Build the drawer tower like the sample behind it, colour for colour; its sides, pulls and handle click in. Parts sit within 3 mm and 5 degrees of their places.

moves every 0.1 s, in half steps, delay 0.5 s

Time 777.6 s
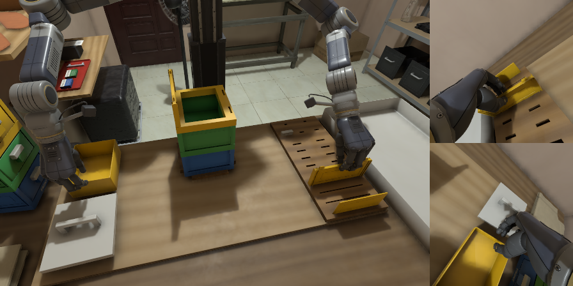C545 R405629346494596529520529406022t515529625i524565625m506566626r490541566l478539560e382546427 L589631356504599483480517596003t515462624i523445625m506444625r491460562l479461556e606574465

L432426503501532501500
L422440504503536500500r500499499l500499499
L420448505501538499500
L422452507500538500500e502460469
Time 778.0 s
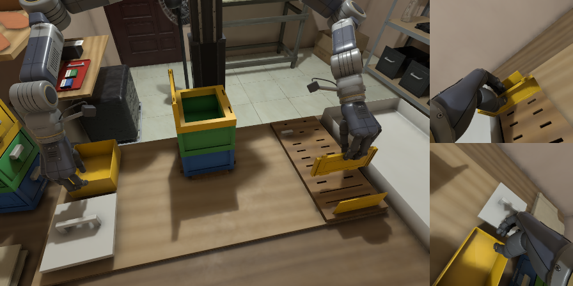C545 R405629346494596529520529406022t515529625i524565625m506566626r490541566l478539560e382546427 L587617356503598483484517597003t515462624i523444625m506445625r491460559l479460554e610568465

L423454510501538501500r500499499l500499499
L425454513501538501500
L426452518500540500500
L427454523501540499500r500498499
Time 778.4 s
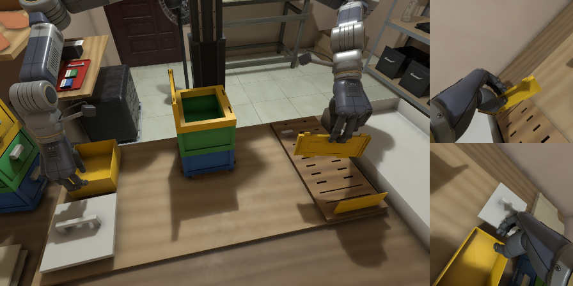C545 R405629346494596528520529406022t515529625i524565625m506566626r490541566l478539560e382546427 L572602357499599484508516598003t515462624i524445625m506444625r490459557l479459552e613558460

L430454525503538500500
L432454530501538501500e490476472
L433454534500538500500
L436452539500538500500
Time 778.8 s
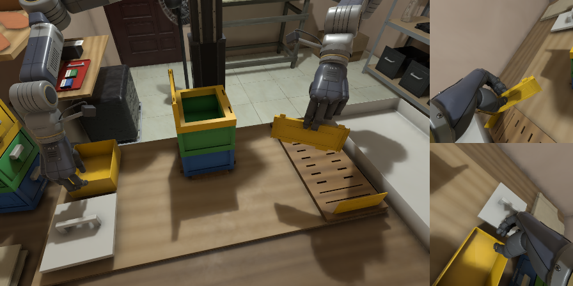C545 R405629346494596528520529406022t515529625i524565625m506566626r490541566l478539560e382546427 L555592358495599486536515592003t515462624i524445625m506444625r490458556l478458551e613551454

L437452542503538500500
L439454545503538500500
L440454550500538500500
L441454555500538500500e482480472
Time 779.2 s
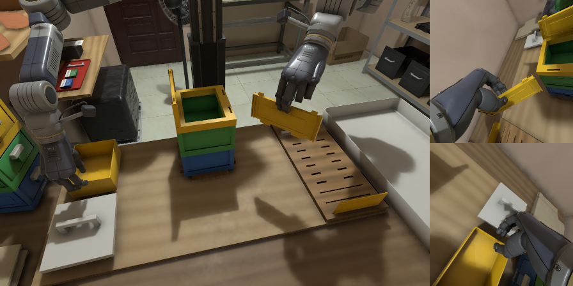C545 R405629346494596529520529406022t515529625i524565625m506566626r490541566l478539560e382546427 L539583364492599489561514578003t515462624i524445625m506444625r490457556l478458551e612546448

L443454556501538499500
L444466557501538499500
L444486557501538499500
L454516547503530500500
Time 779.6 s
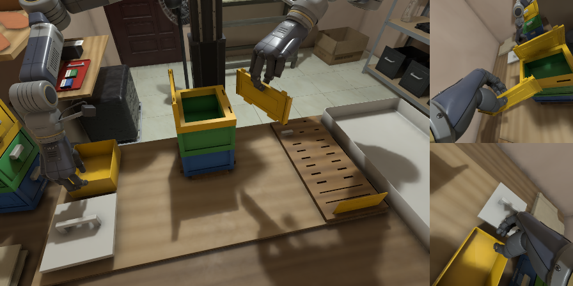C545 R405629346494596528520529406022t515529625i524565625m506566626r490541566l478539560e382546427 L525573373490599492581513557003t515462624i524445625m506444625r490457556l478458551e609542443

L471546531501518501500e490526493
L488554516500510500500
L499540507
L503524503
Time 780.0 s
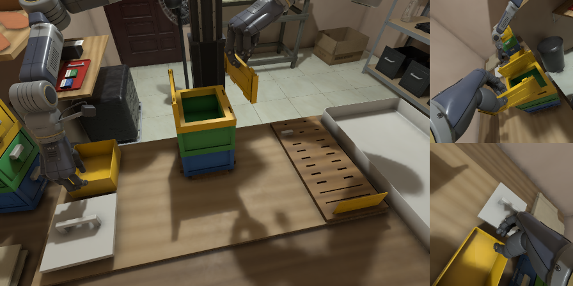C545 R405629346494596528520529406022t515529625i524565625m506566626r490541566l478539560e382546427 L512565385490599495594511532002t515462624i524445625m506444625r490457556l478458551e604538436

L503516503
L503510503
hold
hold
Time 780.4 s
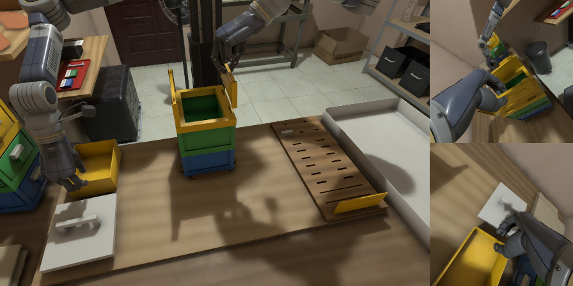C545 R405629346494596529520529406022t515529625i524565625m506566626r490541566l478539560e382546427 L506573390490599498598511519002t515462624i524445625m506444625r490457556l478458551e601543434

hold
L503498503499496504500
L503498503500494508500
L503500503499496507500
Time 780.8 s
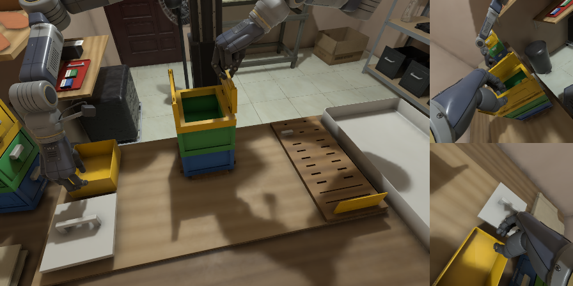C545 R405629346494596528520529406022t515529625i524565625m506566626r490541566l478539560e382546427 L506577390489599498597511519002t515462624i524445625m506444625r490457556l478458551e601546435

L503504503
L502508504
L500508503
L500508503
L503510503
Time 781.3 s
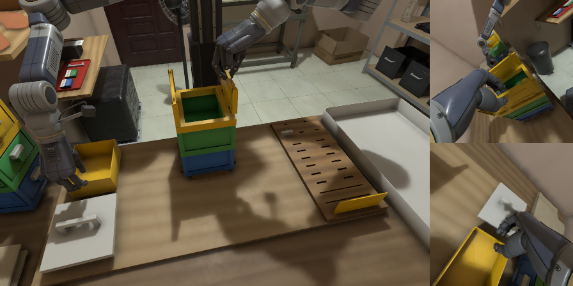C545 R405629346495596529520529406022t515529625i524565625m506566626r490541566l478539560e382546427 L506577390487599498597514522002t515462624i524445625m506444625r490457556l478458551e602547436

L503512503
L502512504
L500508503
hold
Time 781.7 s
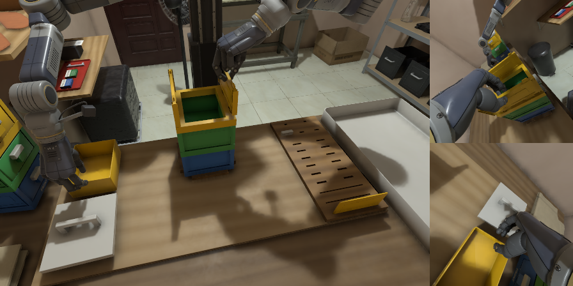C545 R405629346494596528520529406022t515529625i524565625m506566626r490541566l478539560e382546427 L506578390485599497596515522002t515462624i524445625m506444625r490457556l478458551e602549437

hold
L503504503t504476490i497512495m500511494
L503508503t506463480i495519491m499518490r499501501
L503512503t508456473i494523488m498522487
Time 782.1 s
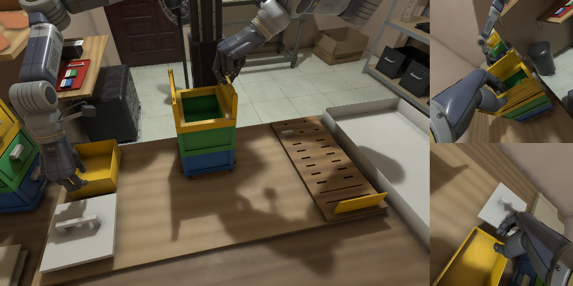C545 R405629346494596528520529406022t515529625i524565625m506566626r490541566l478539560e382546427 L506581390485599497596515522002t515462624i524445625m506444625r490457556l478458551e602550438

L502520504e499502501
L502528504t507457473r500499500
L501532501t507456472m498522487r500499499
L501532501
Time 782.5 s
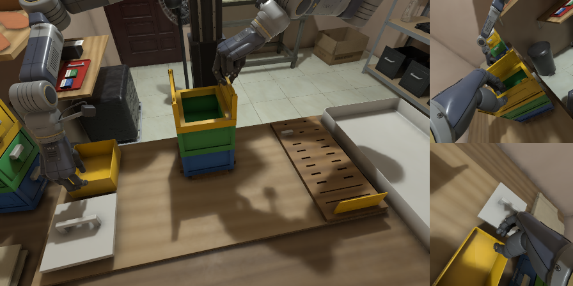C545 R405629346494596528520529406022t515529625i524565625m506566626r490541566l478539560e382546427 L506581390485599497596515522002t515462624i524445625m507445625r490457556l478458551e602551438

L501532501
hold
L501530501
L501518501
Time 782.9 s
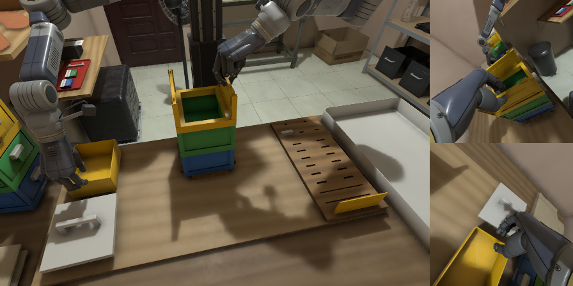C545 R405629347494596528520529406022t515529625i524565625m506566626r490541566l478539560e382546427 L506582390484599496596516522001t515461623i524445625m507445625r490457556l478458551e603551438

L501506501
L501496501
L500490503
L502488504
hold
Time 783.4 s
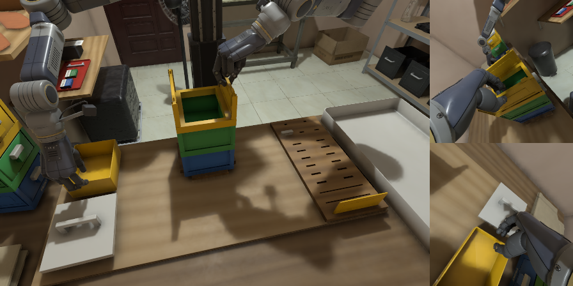C545 R405629347494596528520529406022t515529625i524565625m506566626r490541566l478539560e382546427 L506582390484599496596517522001t514461623i524445625m506444625r490457556l478458551e603551438

hold
hold
R504508504 L503502503t505466482i496518492m499518490
R506518505499500501500 L503504503t501487496i498506498m500506497
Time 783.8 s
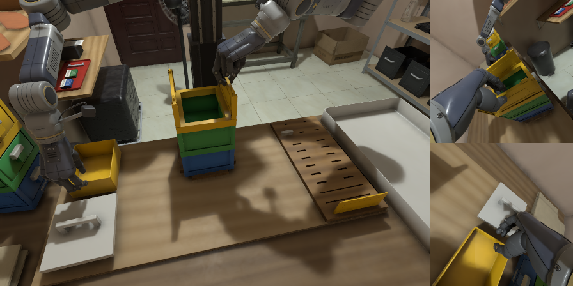C545 R405629346495596529520529406022t515529625i524565625m506566626r490541566l478539560e382546427 L506581390486599497596515522001t515461623i524445625m506445625r490457556l478458551e602550437

R506528505 Lt500501500i498499500m500499500
R503534503 Lt498501499i496497500m500497500
R502532504 L503488503t499502499i500497500m500497500
R500524503 L501472501t500503500i500496500m500496500
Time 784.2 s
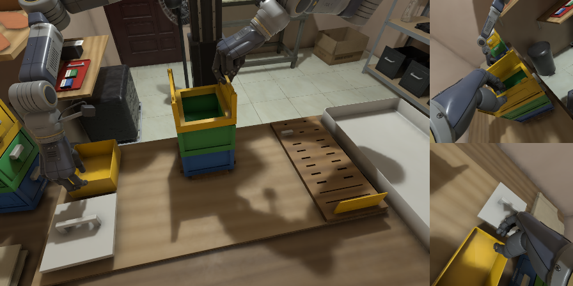C545 R404629346495596528520529406022t515529625i524565625m506566626r490541566l478539560e382546427 L506580390486599497596515522001t515461623i524445625m506444625r490457556l478458551e602550437

L501450501t500505501i499495500m500496500r500502504l501502502e498470487
R501502501 L507434498500496500500r500501503l500501503e502458489
L528432488500486500500i499498500r500502507l501502506e508458500
L549442474500476500500r500500504l500500504e518466513
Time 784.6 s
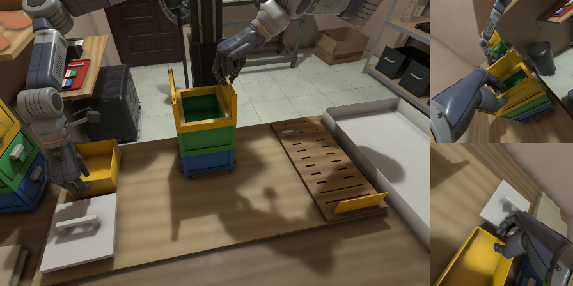C545 R405635347494596528520529406022t515529625i524565625m506566626r490541566l478539560e383549427 L506581390485599497596515522006t515464624i525443626m506442626r490457556l478458551e602550438

L565480462500468500500r500500504l500500502e527482527
L575518455500464500500r500500502l500500502
L577538452500464500500r500500502
L575544452500462500500r500500502
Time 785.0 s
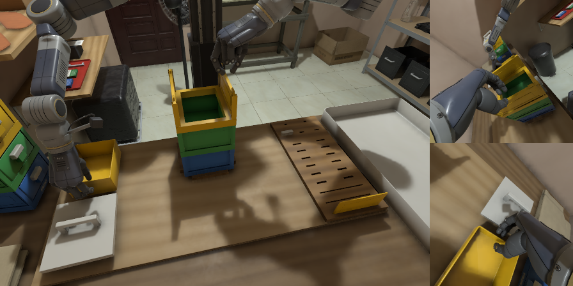C545 R405638347494596528520529406022t515529625i524565625m506566626r490541566l478539560e384552427 L507571390486599497596515523015t515468624i524438625m506438626r490458559l478460553e603544436

L575546452501462499500l501500501
L575546455501462499500r500501501e514510526
L576546453500462500500e512510525
L576544453499462499500l500501501e506512517
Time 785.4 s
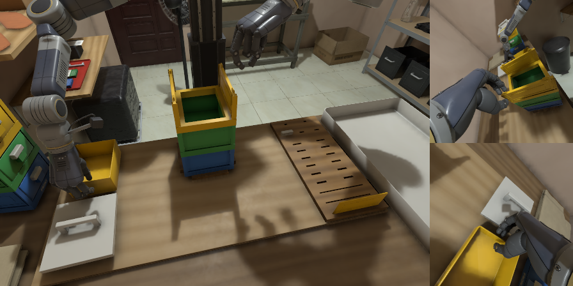C545 R405639347494596528520529406022t515529625i524565625m506566626r490541566l478539560e384552427 L520566382487599494589515544016t515469624i524437625m506437626r490459564l478460557e608541442

L575544452499462499500e503514511
L573544453500462500500e500512506
L573544453500462500500e499512504
L573544453499462499500e496512499
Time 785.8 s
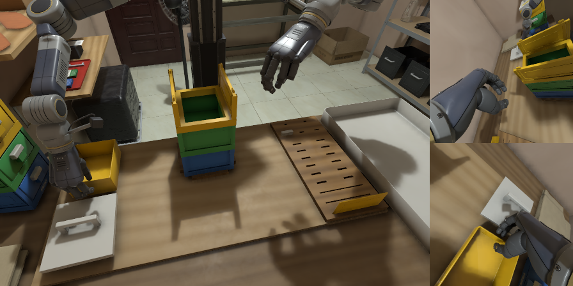C545 R405638347494596528520529406022t515529625i524565625m506566626r490541566l478539560e384552427 L536576371489599492573514567016t515469624i524437625m506437626r490459565l479460559e612544449

L575544452500462497500
L575544452501462499500
L573544453500462500500
L573544453499462499500
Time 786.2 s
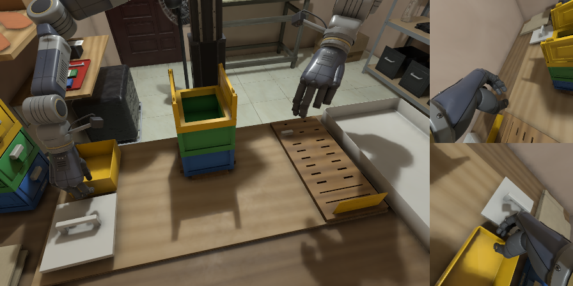C545 R405638347494596528520529406022t515529625i524565625m506566626r490541566l478539560e384552427 L552586360492599489551513585016t515469624i524437625m506437626r490460566l478461560e613547452

L573546453499462499500e479512473
L572550452499462499500e475510466
L566560455499466499500e467518464
L557574462499470499500e462526465
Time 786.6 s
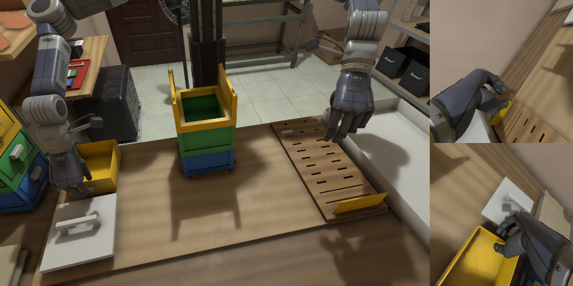C545 R405638347494596528520529406022t515529625i524565625m506566626r490541566l478539560e384552427 L569596349496599488524512596016t515469624i524437625m506437626r490460566l478461560e612550451

L539580476500480500500
L522576488500488500500
L510556495499494499500
L501534501
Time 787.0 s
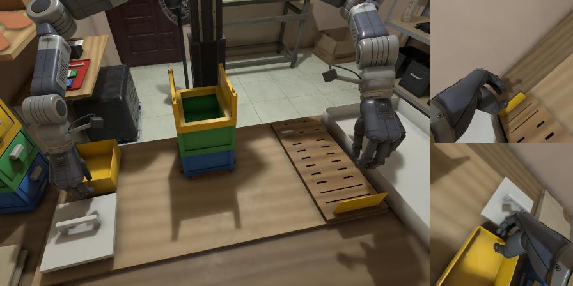C545 R405638347494596528520529406022t515529625i524565625m506566626r490541566l478539560e384552427 L583605339499599488500512599016t515469624i524437625m506437626r490460566l478461560e608553446

L500514503
hold
L500498503
hold
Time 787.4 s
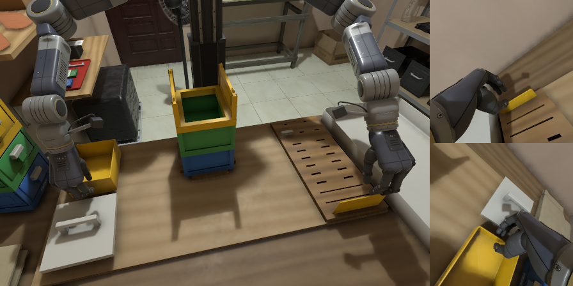C545 R405638347494596528520529406022t515529625i524565625m506566626r490541566l478539560e384551427 L594623332502599488480512597016t515469624i524437625m506437626r490460566l478461560e600559440

Rt500505500i500496500m500495500
Rt500506500i500495500
Rt500506500i500495500m500494500
Rt500506500i500495500m500494500
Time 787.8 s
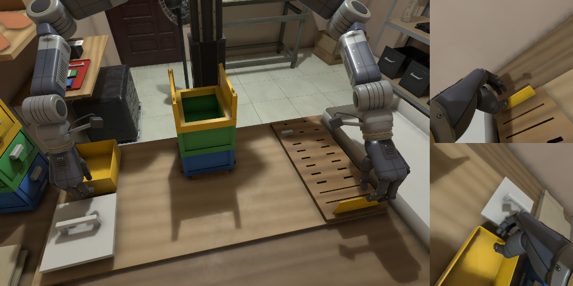C545 R405638347494596528520529406022t515529625i524565625m506566626r490541566l478539560e384551427 L595628331502599488480513597016t515469624i524437625m506437626r490460566l478461560e598561439

Rt500505500i500495500m500494500
Rt500506500i500495500m500494500
Rt500506500i500495500m500494500
Rt500501499i500494500m500499499
Rt500507498i500498499m500497498
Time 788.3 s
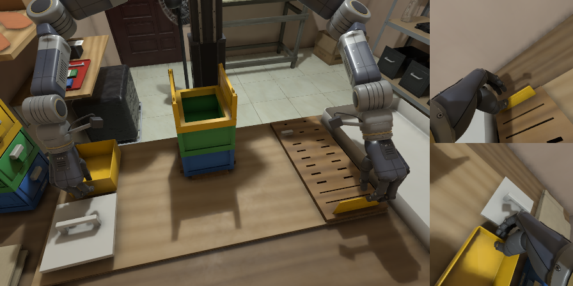C545 R405638347494596528520529406012t515534625i524561625m506561626r490541566l478539560e384551427 L595628331502599488480513597016t515469624i524437625m506437626r490460566l478461560e598561439

Rt501516494i499495497m499493496r500500498l501500498
Rt502525490i498492496m499490495r500500497
Rt503525489i497490495m499489494l501500497
R500496503r500500497
